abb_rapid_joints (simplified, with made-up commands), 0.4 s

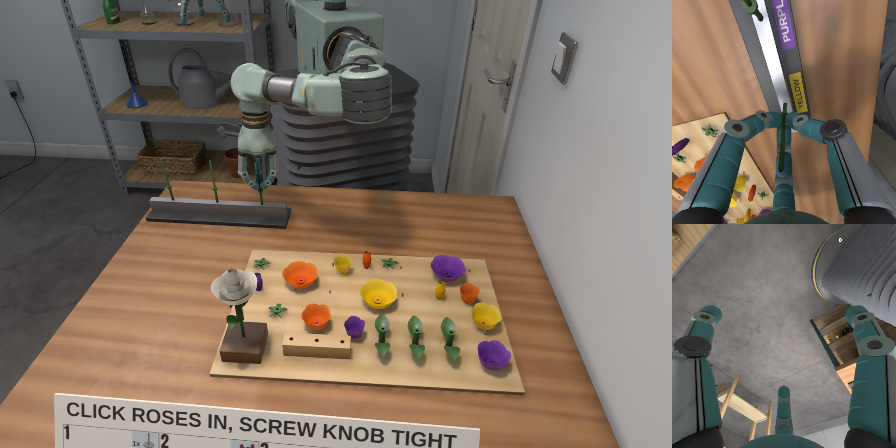R joints -1 136 8 108 -74 97 79, 348 -400 343, 0 0 -100, 0 100 0, 142, tips 0 -82 147, 71 41 147, -71 41 147. L joints 115 74 -118 135 -120 99 -70, 341 341 107, 4 2 -100, -17 -98 -2, 5, tips 0 11 147, 10 -5 146, -8 -5 147. Torso joints 312. Base. Camera 492 1307 672, -28 -76 -58, -94 34 0
T_ROB_R: MoveAbsJ [-0.9,136.1,7.7,108.2,-73.8,97.3,78.5], v10, fine, tool0;
T_ROB_R: g_MoveTo 142.1;
T_ROB_R: Set_thumb [0.0,-81.8,146.7];
T_ROB_R: Set_index [70.7,40.8,146.7];
T_ROB_R: Set_middle [-70.7,40.8,146.7];
T_ROB_L: MoveAbsJ [115.0,73.6,-117.5,134.9,-120.5,98.8,-70.4], v10, fine, tool0;
T_ROB_L: g_MoveTo 5.0;
T_ROB_L: Set_thumb [0.0,10.8,146.6];
T_ROB_L: Set_index [9.6,-5.4,146.4];
T_ROB_L: Set_middle [-8.4,-4.8,146.7];
Set_torso [312.0];
Set_base [0.0,0.0,0.0];

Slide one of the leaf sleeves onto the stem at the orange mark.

T_ROB_L: g_MoveTo 23.7;
T_ROB_L: Set_thumb [0.0,19.8,146.6];
T_ROB_L: Set_index [17.6,-9.4,146.4];
T_ROB_L: Set_middle [-17.4,-9.9,146.7];
